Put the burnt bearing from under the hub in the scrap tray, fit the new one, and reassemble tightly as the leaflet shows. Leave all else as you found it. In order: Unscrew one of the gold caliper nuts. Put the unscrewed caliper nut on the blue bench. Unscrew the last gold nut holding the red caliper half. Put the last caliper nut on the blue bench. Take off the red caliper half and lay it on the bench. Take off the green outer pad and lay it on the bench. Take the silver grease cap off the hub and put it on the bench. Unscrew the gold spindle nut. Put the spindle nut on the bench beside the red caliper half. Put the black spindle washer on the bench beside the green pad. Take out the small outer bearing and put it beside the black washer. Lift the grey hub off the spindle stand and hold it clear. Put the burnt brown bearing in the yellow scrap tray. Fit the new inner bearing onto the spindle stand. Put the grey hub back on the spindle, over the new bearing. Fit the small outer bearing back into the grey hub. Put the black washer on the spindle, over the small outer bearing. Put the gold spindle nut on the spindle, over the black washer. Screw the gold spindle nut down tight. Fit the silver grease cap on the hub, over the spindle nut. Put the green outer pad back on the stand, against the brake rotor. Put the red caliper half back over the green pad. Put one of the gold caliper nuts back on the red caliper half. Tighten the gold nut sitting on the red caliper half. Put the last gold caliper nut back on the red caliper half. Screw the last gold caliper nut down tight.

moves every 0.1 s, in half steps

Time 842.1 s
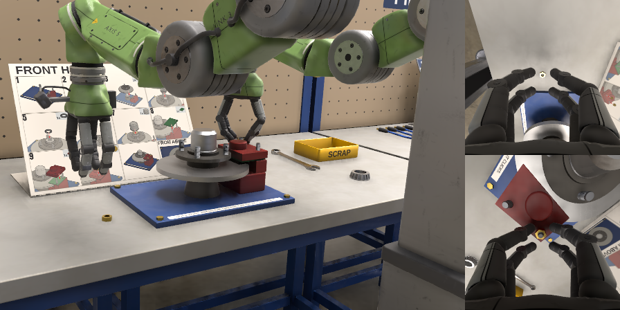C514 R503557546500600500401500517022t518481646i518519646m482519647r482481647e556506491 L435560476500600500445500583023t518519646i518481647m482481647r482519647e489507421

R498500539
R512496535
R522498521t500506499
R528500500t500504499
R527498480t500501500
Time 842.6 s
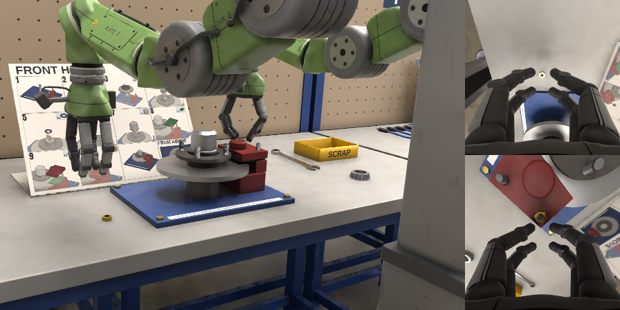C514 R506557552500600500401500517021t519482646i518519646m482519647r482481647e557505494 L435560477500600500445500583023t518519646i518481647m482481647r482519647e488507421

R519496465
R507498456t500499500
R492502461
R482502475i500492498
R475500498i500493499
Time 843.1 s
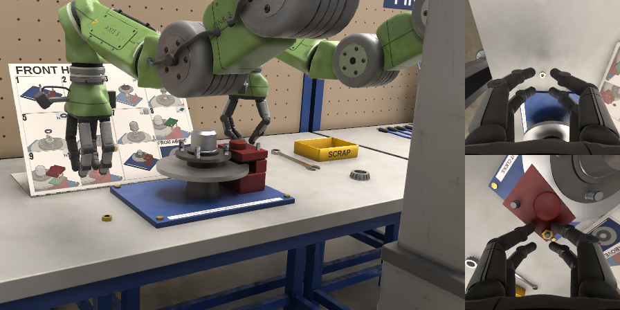C514 R506557544500600500401500517023t518481646i518520647m482519647r482481647e559508489 L435560476500600500445500583023t518519646i518481647m482481647r482519647e489507421

R476500518i500498500
R485498533
R498498539i500501500
R512496535
R522498521t499506499
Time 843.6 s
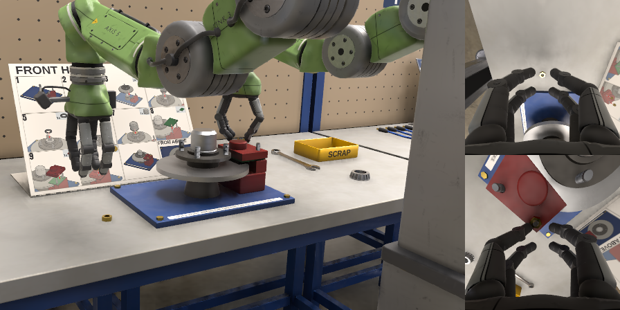C514 R503557552500600500401500517024t519478647i518518646m482519647r482481647e555504495 L435560476500600500445500583023t518519646i518481647m482481647r482519647e489507421

R528500500t500505499
R527498480t500501500
R519496465
R508498458
R494502460
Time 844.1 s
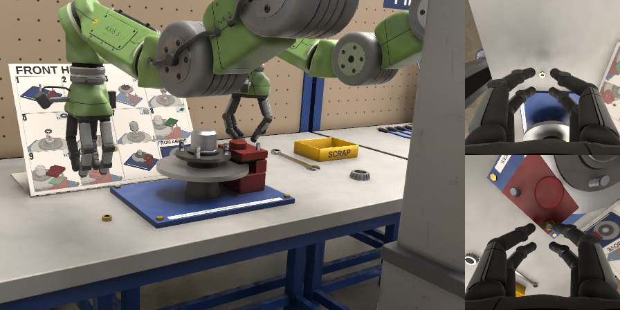C514 R508557547499600501401499517028t518482646i518526648m482519647r482481647e560507490 L435560476500600500445500583023t518519646i518481647m482481647r482519647e489507421

R482502475i500492498
R475500498i500493498
R475498518i500498500
R485498533
R498498539i500501501
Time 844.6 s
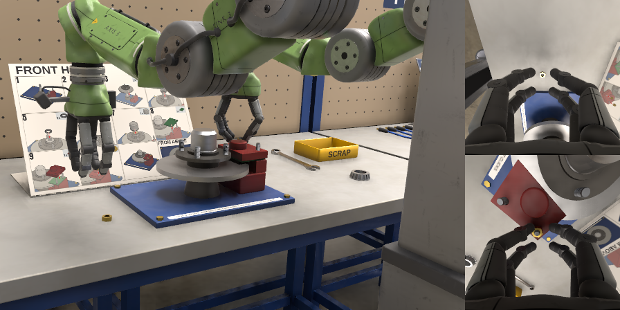C514 R503557547500600499401500517024t519478647i518518646m482519647r482481647e555505492 L435560476500600500445500583023t518519646i518481647m482481647r482519647e488507421

R512498535
R522498521t499506498
R528498500t500505499
R528498483t500501500
R519498481
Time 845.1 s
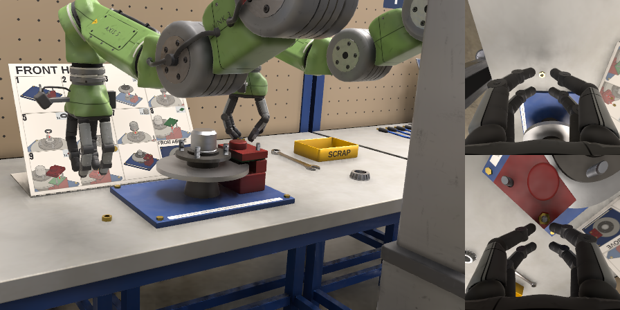C514 R507557551500600500401500516020t518482646i518519647m482519647r482481647e558506493 L435560476500600500445500583023t518519646i518481647m482481647r482519647e489507421

Rt500499500e504484497
Rt500499500
Ri500497499e497484505
hold
R501498494i500496498
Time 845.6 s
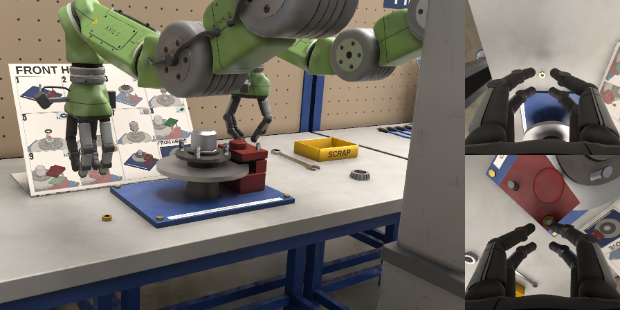C514 R508557550500600500401500517024t518481646i518521647m482519647r482481647e559505492 L435560476500600500445500583023t518519646i518481647m482481647r482519647e489507421

R503498479
R502500463
R492500461i500493498
R484500474i500490498
R477498497i500491498
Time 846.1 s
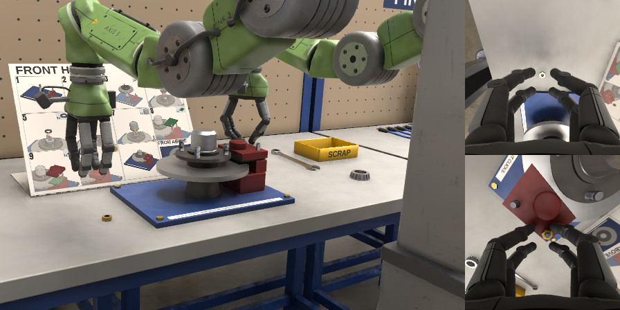C514 R506557544500600500401500517021t518481646i518518646m482519647r482481647e559507489 L435560476500600500445500583023t518519646i518481647m482481647r482519647e489507421

R476500518i500499500
R483498535i500502501
R496500539
R512496535i500503501
R522498521t499506498
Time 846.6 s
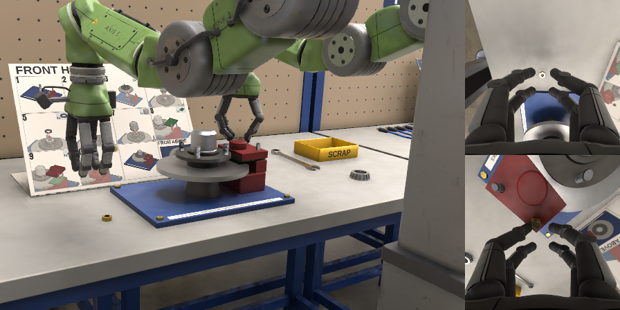C514 R503557552500600500401500517024t519478647i518518646m482519647r482481647e555503495 L435560476500600500445500583023t518519646i518481647m482481647r482519647e489507421

R528498500t500504499i500501500
R529498477t500501500
R520498462
R508498458
R492502463i500495499
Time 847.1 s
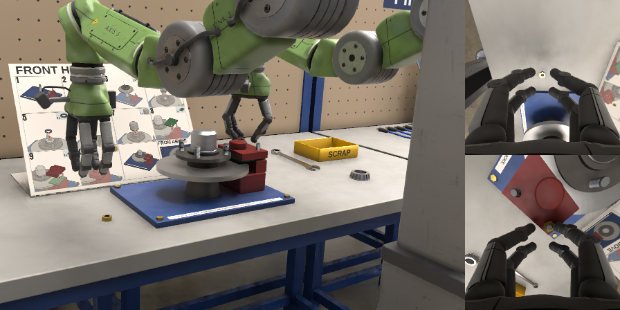C514 R508557547499600500401499517029t518481646i518526648m482519647r482481647e560507490 L435560476500600500445500583023t518519646i518481647m482481647r482519647e489507421

R482500476i500491498
R475498498i500492498
R475498518i500498499
R485500533i500501500
R498500539
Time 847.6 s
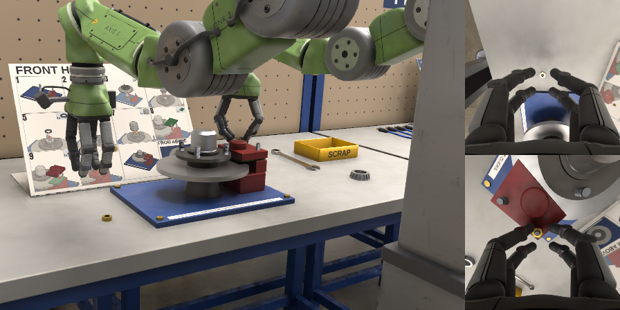C514 R503557547500600499401500517024t519478647i518518646m482519647r482481647e556505492 L435560476500600500445500583023t518519646i518481647m482481647r482519647e488507421

R512496535
R522496521
R528498500t500504499
R527498480t500501500
R519498465
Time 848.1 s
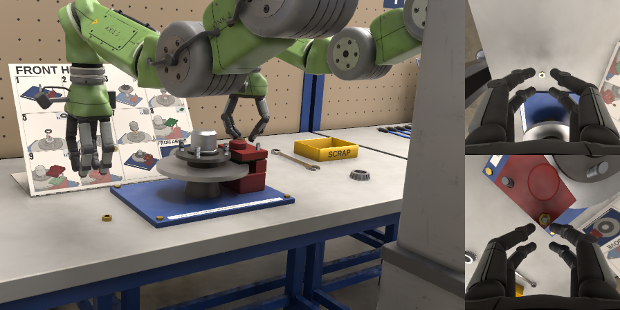C514 R507557551500600500401500517021t518482646i518519646m482519647r482481647e558505493 L435560476500600500445500583023t518519646i518481647m482481647r482519647e489507421

R508498458t500499500
R492502463
R484502474i500491499
R488498488i500492499
R495498495i500498500
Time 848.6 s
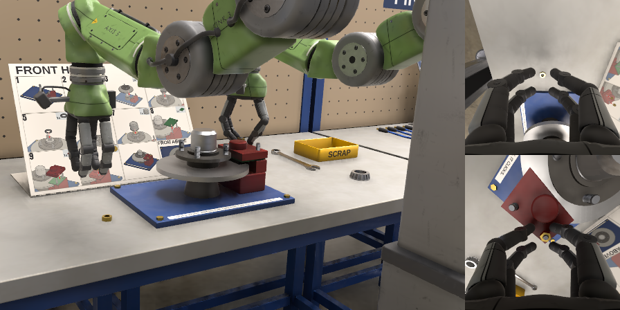C514 R506557544500600500401500517021t518481647i518518647m482519647r482481647e559507489 L435560476500600500445500583023t518519646i518481647m482481647r482519647e489507421

hold
R502500500
Ri500501500
Ri500501500
hold
hold
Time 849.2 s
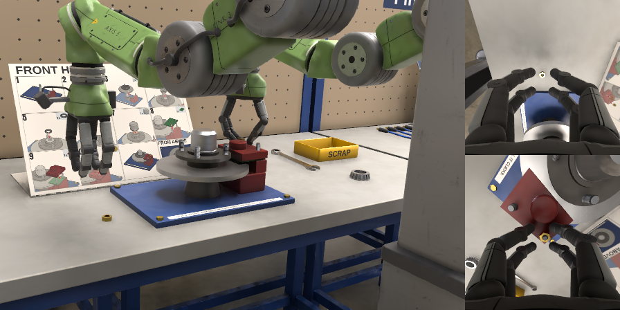C514 R506557544500600500401500517022t518481647i518519647m482519647r482481647e559507489 L435560476500600500445500583023t518519646i518481647m482481647r482519647e489507421

R491498509
R481498521
R485498533
R498498537
R512496535
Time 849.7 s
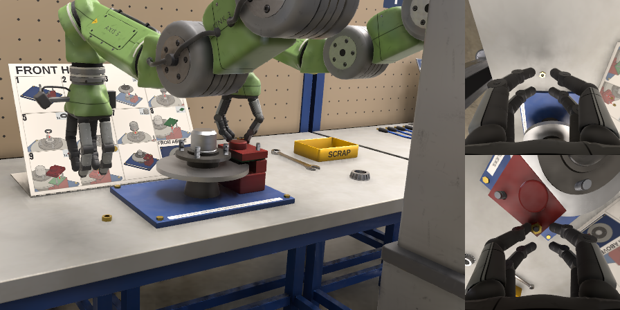C514 R503557550500600500401500517027t519476648i518519647m482519647r482481647e555504494 L435560476500600500445500583023t518519646i518481647m482481647r482519647e489507421

R520498521t499506499
R528498500
R529498479t500501500
R521498464
R508498458
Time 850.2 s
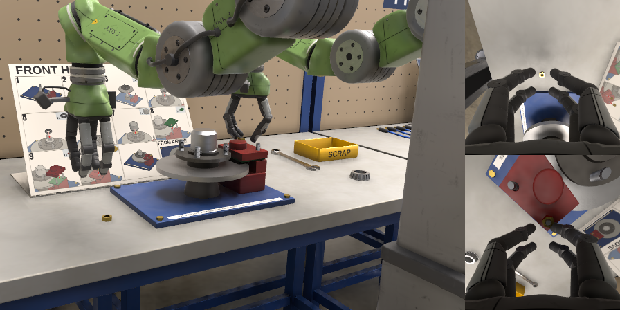C514 R508557550499600501401499517026t518482647i518523648m482519647r482481647e559506491 L435560476500600500445500583023t518519646i518481647m482481647r482519647e489507421

R492502461
R482502475i500491498
R475500498
R475500518i500498500
R483498533
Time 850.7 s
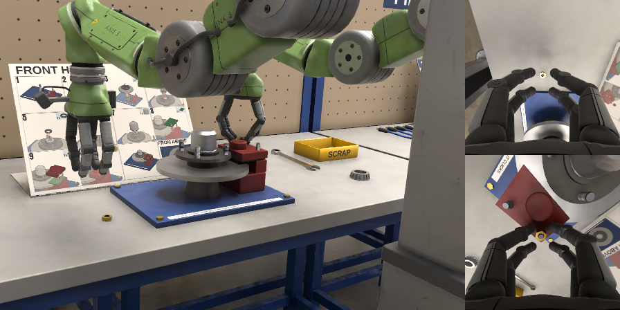C514 R503557546500600500401500517020t518482647i518518646m482519647r482481647e556506491 L435560476500600500445500583023t518519646i518481647m482481647r482519647e488507421

R498498539i500501500
R511498533
R521498519t500506498
R528498498
R529496479t500501500
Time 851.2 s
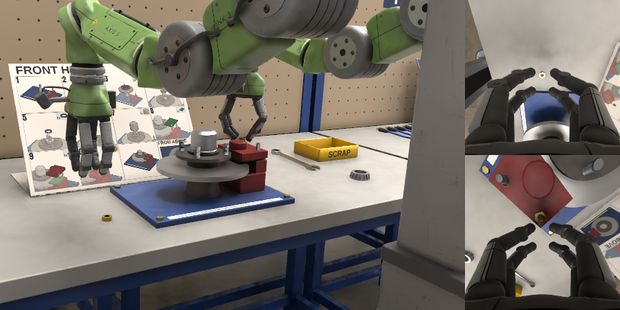C514 R506557552500600500401500517021t518482646i518519646m482519647r482481647e557505494 L435560476500600500445500583023t518519646i518481647m482481647r482519647e489507421

R519498465t500499500
R508500460
R494502464t500499500i500495499
R484500478i500492498
R487498506
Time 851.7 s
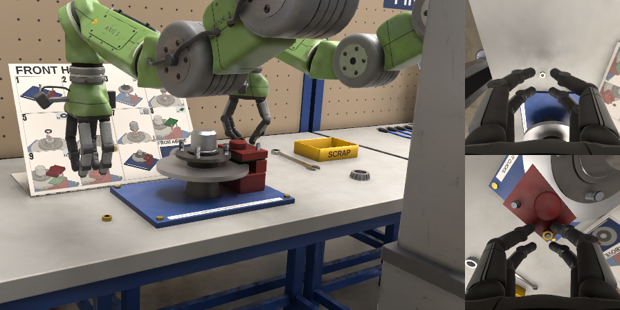C514 R506557544500600500401500517023t519481646i518520647m482519647r482481647e559508489 L435560476500600500445500583023t518519646i518481647m482481647r482519647e489507421

R494498527i500499500
R500498524
hold
Re498482502
hold
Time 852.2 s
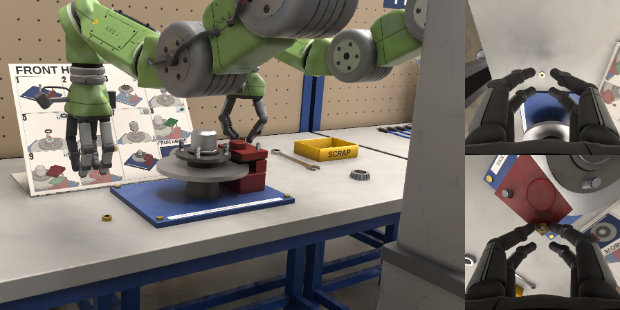C514 R505557549500600500401500517022t519481646i518519647m482519647r482481647e557505492 L435560476500600500445500583023t518519646i518481647m482481647r482519647e489507421

hold
R500498498500486500500t500502500i500497500m500497500r500503500
R496498501500470500500t500504500i500495500m500495500r500505500
R496500501500464500500t500504500i500495500r500505500
R496500499500464500500t500504500i500499500m500495500r500505500
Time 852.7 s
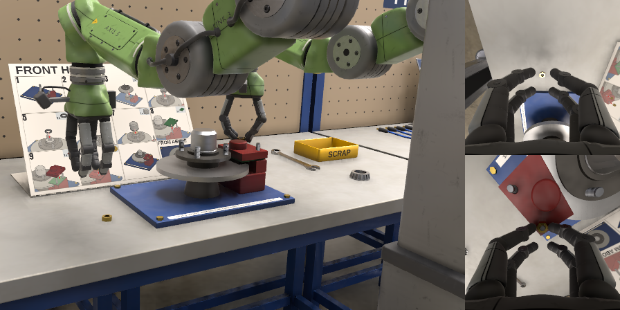C514 R505557549500600500400500500017t519484647i518517647m482515647r482485647e557504492 L435560476500600500445500583023t518519646i518481647m482481647r482519647e488507421

R498498498500466500500t500502499i500495498m500496498r500504498
R497498496500466500500t500507497i500487495m500490496r500510496
R497498496500464500500t500512495i500479491m500484492r500516492
R497498496500466500500t500512495i500479491m500485493r500515493
R500498498500480500500t500513495i500480491m500488495r500512495
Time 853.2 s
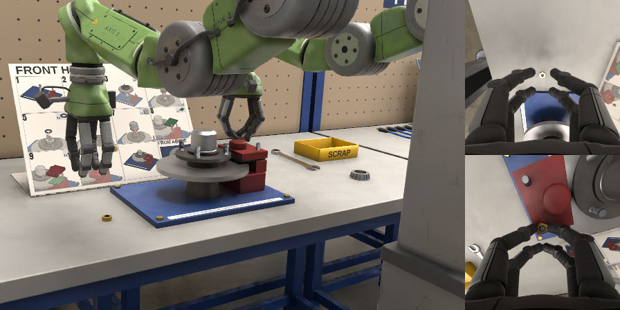C514 R503557548500600500405500468012t519486646i518514646m482506643r482494643e556503492 L435560476500600500445500583023t518519646i518481647m482481647r482519647e489507421

hold
hold
hold
R502488498500488500500
R500476498500478500500
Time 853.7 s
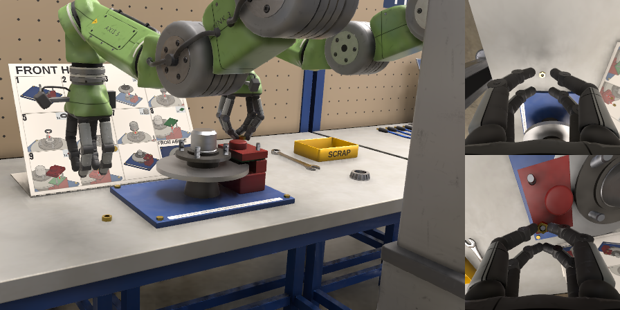C514 R503555548500600500408500460012t519487646i518514646m482506644r482494644e556502492 L435560476500600500445500583023t518519646i518481647m482481647r482519647e489507421

R500462498500484500500
R502454498
R508456499500504500500
R516466501500512500500
R533490507500528500500
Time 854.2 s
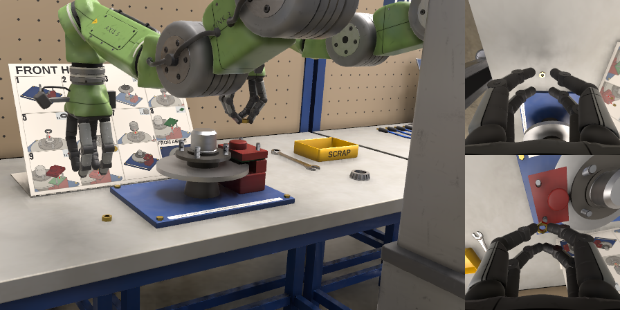C514 R505546549500600500408500462012t519487646i518514646m482506644r482494644e556499493 L435560476500600500445500583023t518519646i518481647m482481647r482519647e489507421

R551516512500544500500
R567534516500558500500
R577538516500566500500
R580542518500570500500
R577550516500568500500
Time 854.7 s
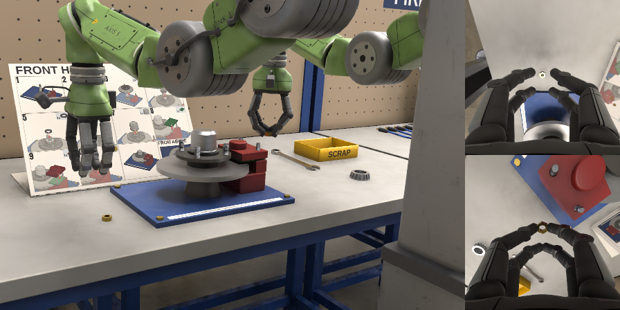C514 R523556553500600500402500517012t519487646i518514646m482506644r482494644e565507491 L435560476500600500445500583023t518519646i518481647m482481647r482519647e489507421

R565562512500558500500
R550570510500544500500
R529568506500526500500
R512558502502512500500
R504540499
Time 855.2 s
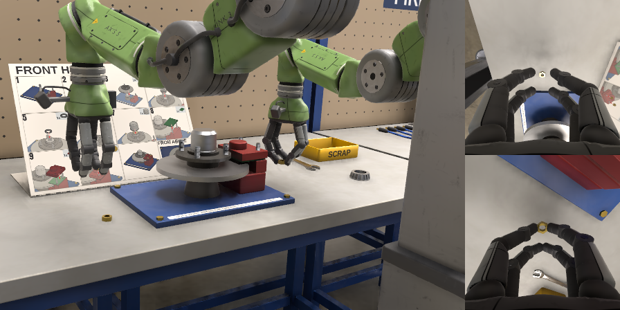C514 R532573556500600500411500545012t519487646i518514646m482506644r482494644e571514489 L435560476500600500445500583023t518519646i518481647m482481647r482519647e488507421

R502526498
hold
R502502498500500500500
R502498498
hold
R502500498
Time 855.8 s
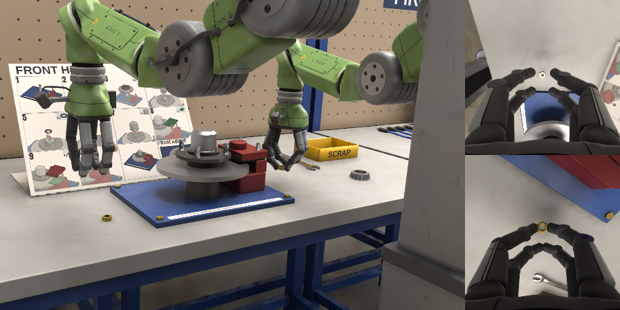C514 R532575555500600500411500545012t519487646i518514646m482506644r482494644e571515489 L435560476500600500445500583023t518519646i518481647m482481647r482519647e488507421

R502510498
R502520498
R502528498
R500532498
R502528498
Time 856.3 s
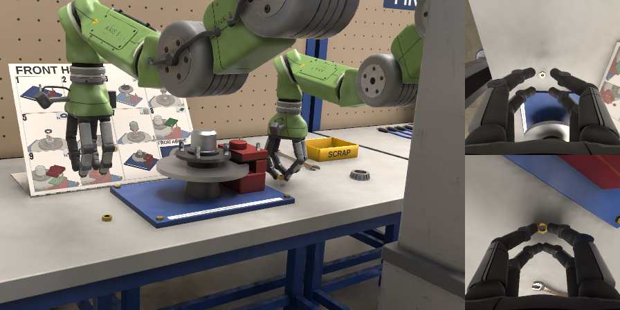C514 R532582555500600500411500545012t519487646i518514646m482506644r482494644e571516489 L435560476500600500445500583023t518519646i518481647m482481647r482519647e488507421

R502518498
hold
hold
hold
Rt500506497i500490496m500494497r500506497
R500500500t500501500i500499500m500499500r500501500
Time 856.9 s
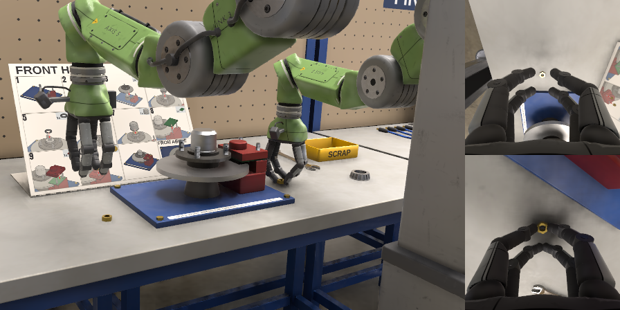C514 R532583555500600500411500545012t519486646i518514646m482506644r482494644e571517488 L435560476500600500445500583023t518519646i518481647m482481647r482519647e489507421

Rt500499500i500501500m500501500r500499500e500490502
Rt500499500i500502500m500502500r500498500
R502498498t500498500i500502500m500502500r500498500
Rt500497500i500502500m500503500r500497500
Rt500497500i500503500m500503500r500497500
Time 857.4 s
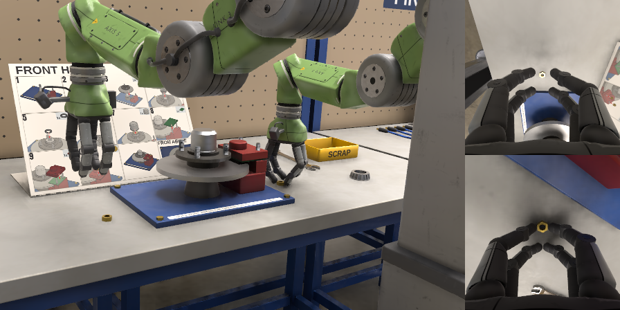C514 R532584555500600500411500545018t519483646i518517647m482509644r482491644e571516489 L435560476500600500445500583023t518519646i518481647m482481647r482519647e488507421

Ri500502500m500507501r500493501
Rm500508502r500492502
Rm500507502r500493502
R502492498m500505501r500495501
R502482498m500503501r500497501
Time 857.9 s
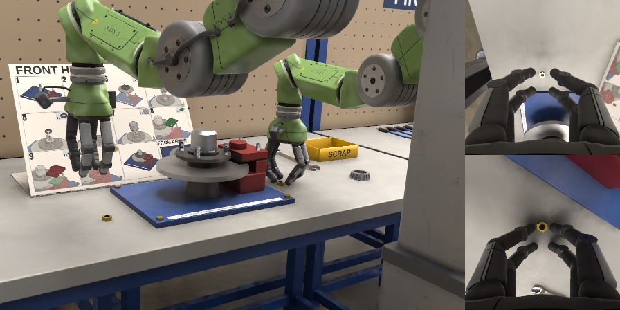C514 R532583555500600500411500545022t519481646i518519647m482517646r482483646e571516488 L435560476500600500445500583023t518519646i518481647m482481647r482519647e488507421

R502474498t500499500
R502476500
R502484498
R500492500500498500500
hold
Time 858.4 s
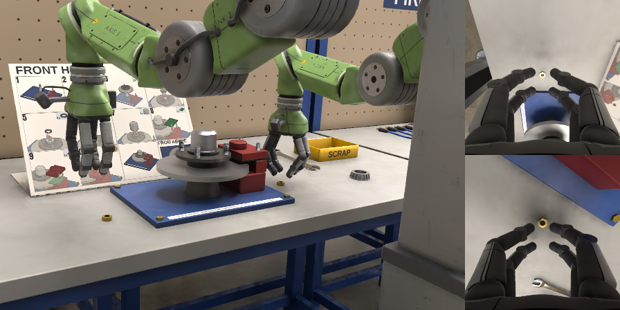C514 R532579555500600500410500544023t519480646i518519647m482519647r482481647e571515488 L435560476500600500445500583023t518519646i518481647m482481647r482519647e488507421

hold
R502498498
R502490498t500494500i500506500m500506500r500494500
R502476498t500489500i500512500m500512500r500488500
R502452498t500484500i500516500m500517500r500483500
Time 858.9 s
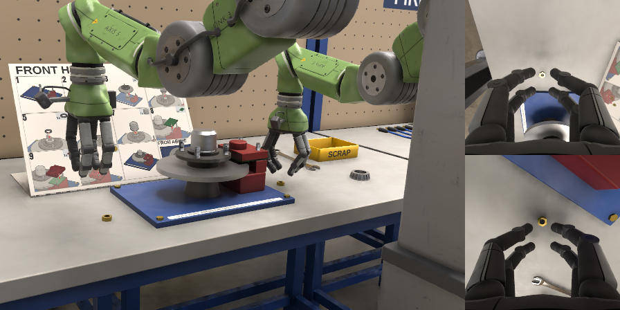C514 R532577555500600500410500544033t519475646i518524647m482524647r482476647e571515488 L435560476500600500445500583023t518519646i518481647m482481647r482519647e488507421

R502424498t500483500i500518500m500518500r500481500
R495406493500504500500t500482500i500519500m500519500r500481500
R483398484500510500500t500482500i500519500m500519500r500481500
R463410471498520500500t500482500i500519500m500519500r500481500
R442434454498532498500t500482500i500519500m500519500r500481500
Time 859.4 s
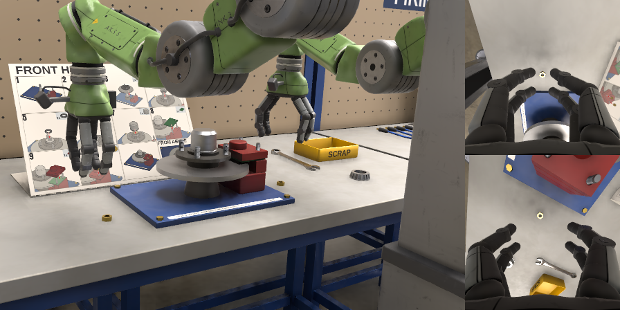C514 R529554552499600501414499551088t519447647i518551647m482552647r482448647e569509488 L435560476500600500445500583023t518519646i518481647m482481647r482519647e488507421

R428460442498540498500t500486500i500516500m500515500r500485500
R421480435500544500500i500510499r500491499
R426492441500542500500
R440500451498534500500
R456500464498526502500
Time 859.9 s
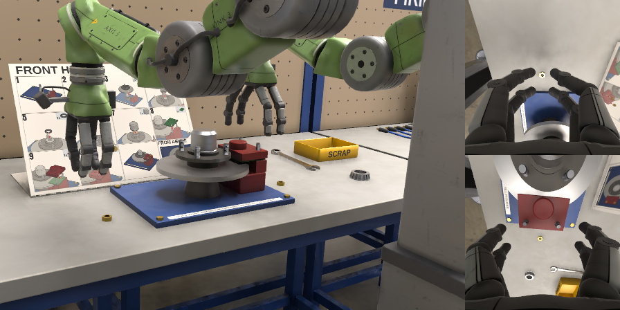C514 R510549537501600500438500578118t519433647i518567646m482566647r482434646e561509485 L435560476500600500445500583023t518519646i518481647m482481647r482519647e489507421

R474498476500516502500
R488498486500508502500
Re498486500
hold
R502498500
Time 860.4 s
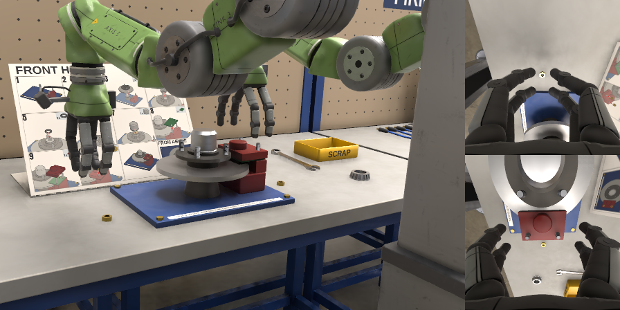C514 R505549534500600500444500583118t519433647i518567646m482566647r482433646e560509484 L435560476500600500445500583023t518519646i518481647m482481647r482519647e489507421

R502498498500500500500
hold
hold
R502498500
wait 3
R502514500500502500500
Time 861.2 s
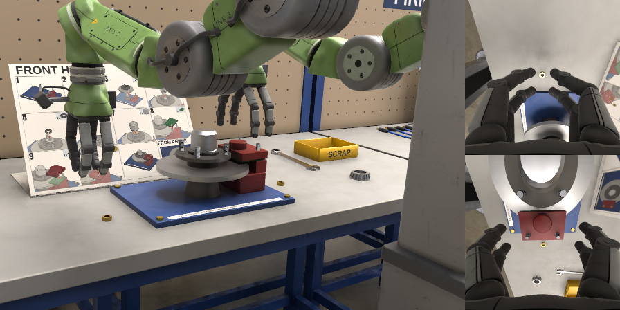C514 R505549534500600500444500583118t519433647i518567646m482566647r482433646e560508484 L435560476500600500445500583023t518519646i518481647m482481647r482519647e488507421

R502532500
R502548500
R502552500
R502544500
R502526500500500502500
